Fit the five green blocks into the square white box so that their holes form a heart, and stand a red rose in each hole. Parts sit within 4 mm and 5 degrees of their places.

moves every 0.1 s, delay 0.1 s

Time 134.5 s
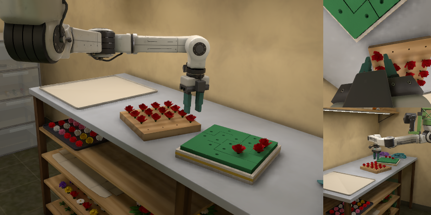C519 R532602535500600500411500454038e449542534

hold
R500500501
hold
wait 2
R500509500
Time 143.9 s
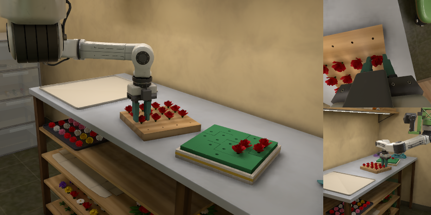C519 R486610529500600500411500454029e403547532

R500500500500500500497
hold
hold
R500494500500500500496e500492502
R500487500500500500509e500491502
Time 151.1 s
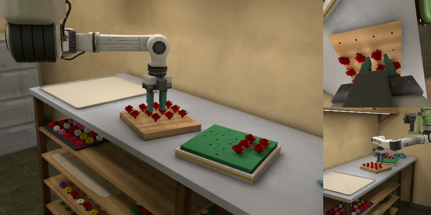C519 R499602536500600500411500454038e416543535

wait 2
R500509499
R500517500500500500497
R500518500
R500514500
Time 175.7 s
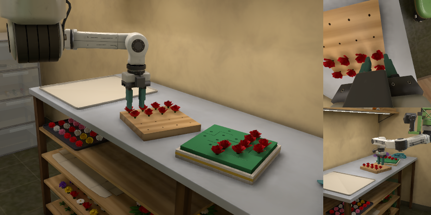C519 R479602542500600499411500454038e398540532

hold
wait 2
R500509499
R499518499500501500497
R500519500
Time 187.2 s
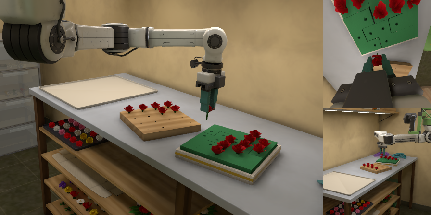C519 R547592509500600500432500426028e467536528

R542501468500492500500
R539504470500493499500
R528509479500495499500
R515513488
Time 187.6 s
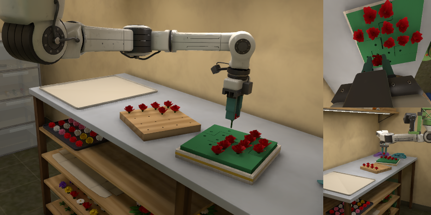C519 R563594498500600500440500420028e484537518

R506511495500499500500
R503506497501499500500
hold
R500500500
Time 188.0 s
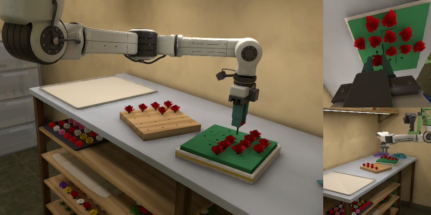C519 R565597496500600500441500419028e486539516

hold
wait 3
R500504499
R499509499e500501500
R499512499
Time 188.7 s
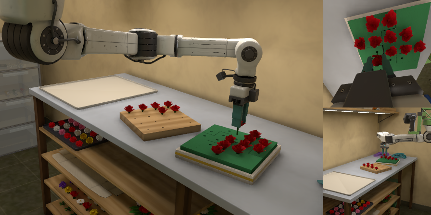C519 R565598496500600500441500419028e486540516

R500512500
R500513500
R500514500
R500512500
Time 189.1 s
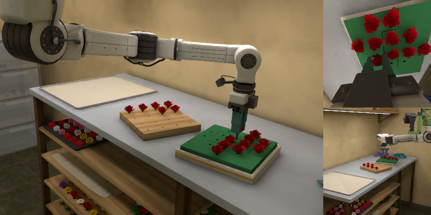C519 R565603496500600500441500419028e486542516

R500508500500500500510
R499504500
hold
hold
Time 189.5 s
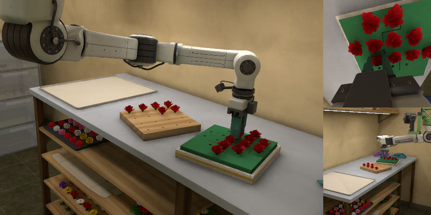C519 R565607496500600500441500419028e485544516

hold
hold
hold
hold
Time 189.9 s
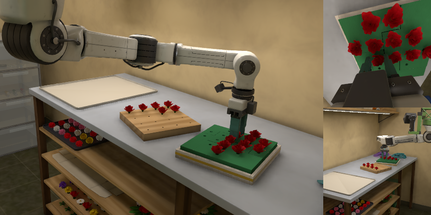C519 R565607496500600500441500419038e485544516

R500489500
R498479502
R487481513500503499500
R474489527500506500500e473494522
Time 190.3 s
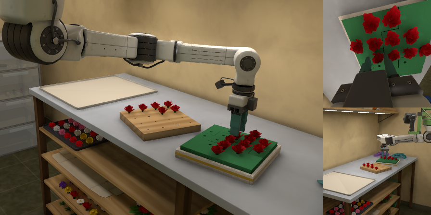C519 R564602497500600500441500419038e483541518

R467495535499508500500e464495526
R464498537499508500500
R463500538500508500500
R463500538500509500500
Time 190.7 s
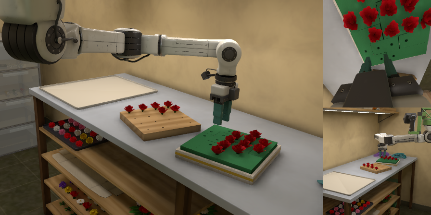C519 R549600512500600500432500427038e466541528

R463500538500509501500e460498517
R463500538500508501500e462497514
R463499538500508500500e462499512
R463500538500509500500e461500510
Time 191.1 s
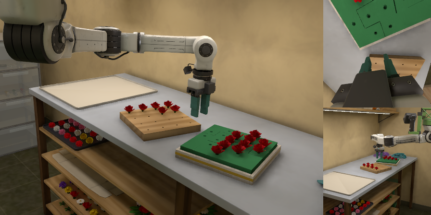C519 R535600526500600500424500435038e453540533

R463500538500509500500e463499508
R464499538500508500500e465497506
R463500538500508500500e465498504
R465500536500508501500e470496503
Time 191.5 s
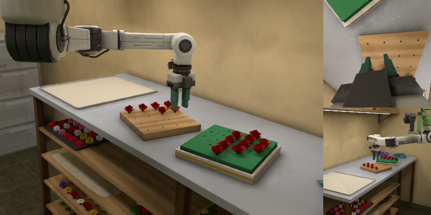C519 R516600544501600500415500447038e432540537

R473502528500506501500
R483504517500504500500
R491504509
R495502505501501500500
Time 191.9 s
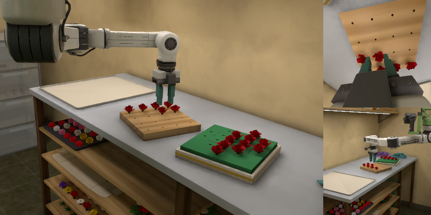C519 R506601554500600499411500454038e425540537

R498501502
hold
hold
hold
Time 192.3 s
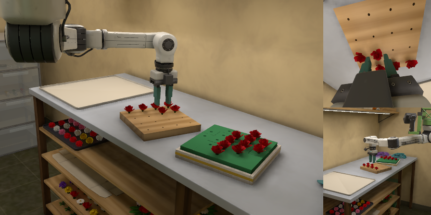C519 R505602555500600500411500454038e424540537

hold
R501508500
R500517500500500500497
R500519500
R500514500
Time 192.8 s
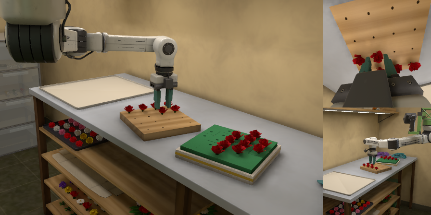C519 R505608555500600500411500454038e425543536

R500508499500500500496
hold
R500500500500500500497
R500499500
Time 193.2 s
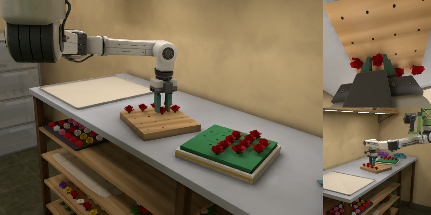C519 R505610555500600500411500454031e425545536

R500499500500500500497
hold
hold
R500493500
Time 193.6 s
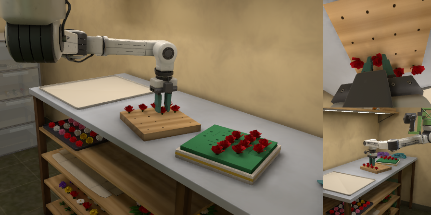C519 R505610555500600500411500454029e425545536

R500487500
R500480500
R500475498e498485502
R505469489500498500500e503480503
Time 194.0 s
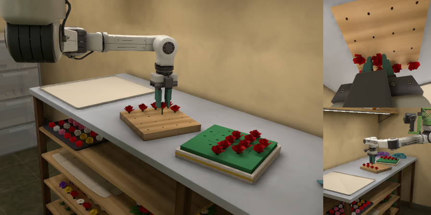C519 R505602555500600500411500454029e425540537

R510468478500496500500e508487502
R517477465500494500500e513497500
R521488456500492500500
R524496452500491500500
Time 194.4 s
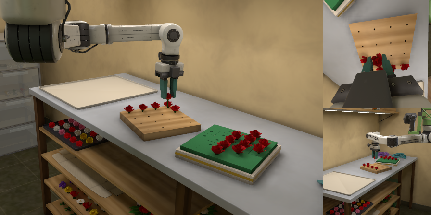C519 R512592541500600500415500447029e430537537

R524499451500490500500
R524500451499491500500e530502496
R523500450499491500500e531501495
R523499451500491500500e534502493
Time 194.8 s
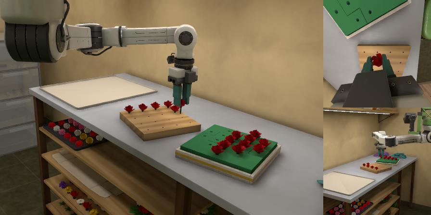C519 R523592520500600500424500435029e442538536

R524500451500491500500e536503491
R524500451500491500500e537502489
R523500451499491500500e539502486
R524501451499491500500e539502484
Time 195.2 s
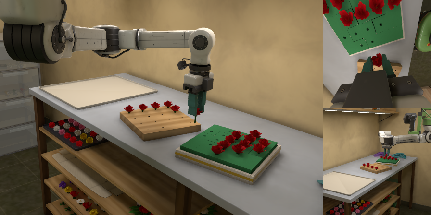C519 R534592499500600500433500426029e459539531

R522503454500491500500
R516509467500493500500
R509513482
R504511492
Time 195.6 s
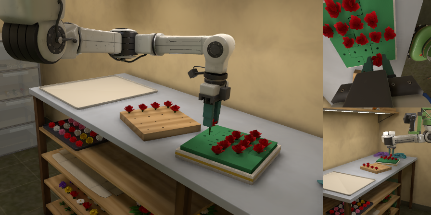C519 R541595485500600500441500419029e469541527

R501506496500499499500
R500502499
R500501500500500500500
hold
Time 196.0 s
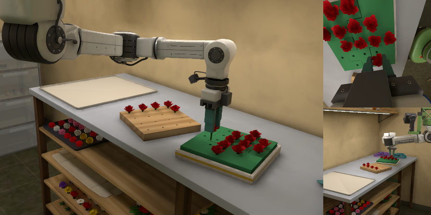C519 R542597484500600500442500419029e471543525

hold
hold
R500504500
R500508501
R500511501
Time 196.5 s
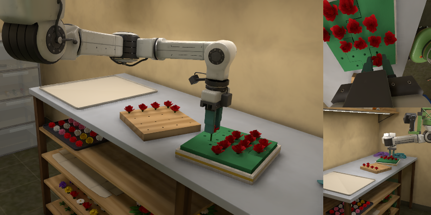C519 R542599484500600500441500419029e471544525

R500512500
R500514500
R500514500
R500512500
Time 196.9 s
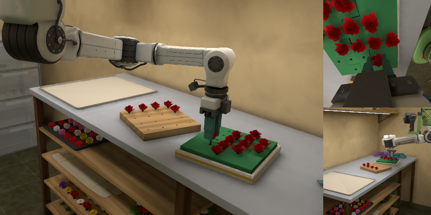C519 R542605484500600500441500419029e470548525

R500508500500500500509
R499504500
hold
hold
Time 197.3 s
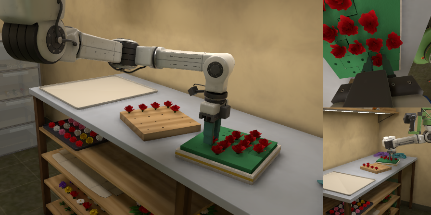C519 R542607484500600500441500419030e470549524

hold
hold
hold
hold
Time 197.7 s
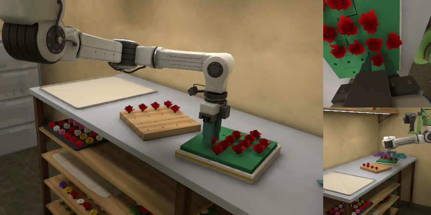C519 R542607484500600500441500419038e470549524

R500489500e502492501
R500479503e500485504
R495481517500503500500
R490489534500506500500
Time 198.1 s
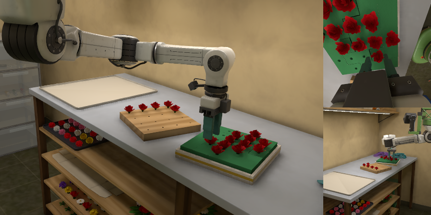C519 R542602485500600500441500419038e470546525

R487495545500508500500
R486498548500508500500
R486500549500508500500e472495512
R486500549500509500500e473492511
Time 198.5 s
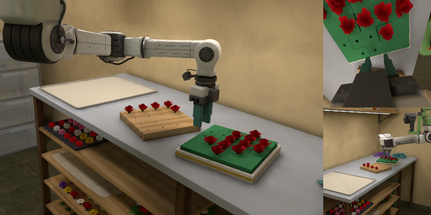C519 R536600504500600500432500427038e459544530

R486500550500509500500
R486499550500508500500
R486499549501508500500
R486500549501509500500
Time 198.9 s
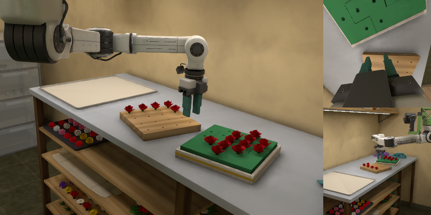C519 R528600529500600500422500437038e446542535

R486500549500509500500e485495504
R486500549500508500500e488495503
R486499549501508500500e489496502
R487500546501508500500e495495502
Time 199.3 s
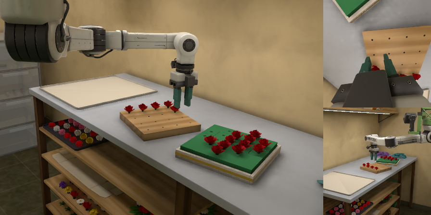C519 R522600550500600500415500448038e440540536

R490502535500506500500
R494504522500504500500
R497504512
R499502506501501500500
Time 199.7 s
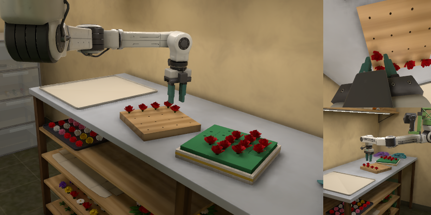C519 R518602561500600499411499454038e440540536

hold
R500500500
hold
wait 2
R500509500
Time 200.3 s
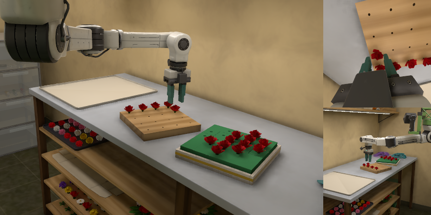C519 R518602561500600500411500454038e440540536

R500517500500500500497
R500519500
R500514499
R499507500500500499497
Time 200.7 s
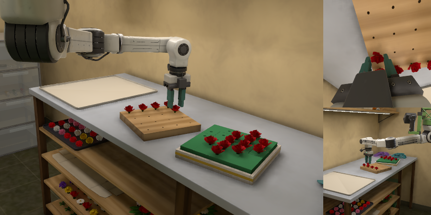C519 R518608562500600500411500454035e440543535

R499502500
R500500500500500500497
hold
R500500500500500500497
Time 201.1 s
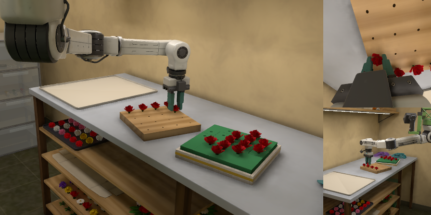C519 R518610561500600500411500454029e440544535

hold
hold
R500493500
R500487500
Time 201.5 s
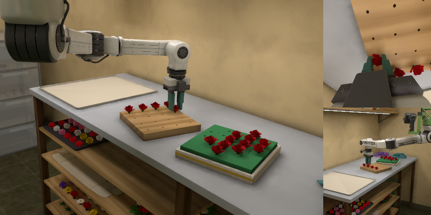C519 R518610562500600500411500454028e440544535

R500480500
R500475498e500484503
R504469490500498500500
R508468480500496500500
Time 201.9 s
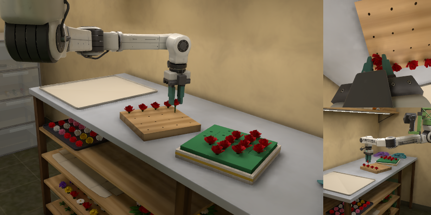C519 R518600561500600500411500454028e439538536

R514476467500494500500
R518487458500492501500
R520495453500491501500e515497497
R520499452500491500500e519500496
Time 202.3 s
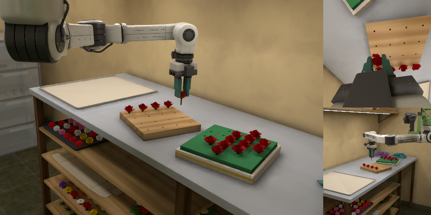C519 R525592546500600500417500445028e444535536

R520500452499491500500e520502495
R520500452499491500500e521503494
R520500453500491500500e523501493
R520500453500491500500
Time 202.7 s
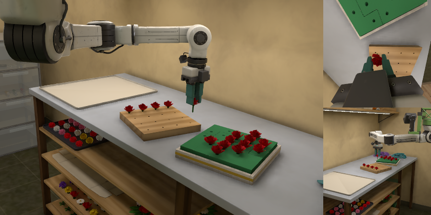C519 R533592528500600500424500435028e451536534

R520500452500490500500
R520499452500490500500
R520501453499491500500
R519504456499492500500e529501485
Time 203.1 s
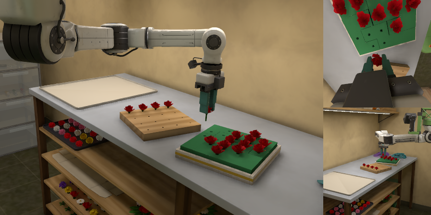C519 R544592505500600500435500424028e467538528

R513510469500494500500e519503489
R507513484
R503511493500499500500
R501505496500499500500
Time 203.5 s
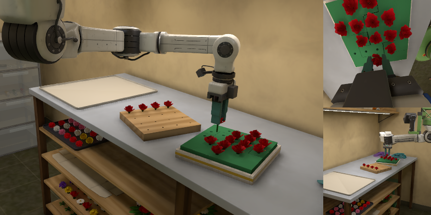C519 R549596494500600500441500419028e473540525

R500502499
hold
hold
hold
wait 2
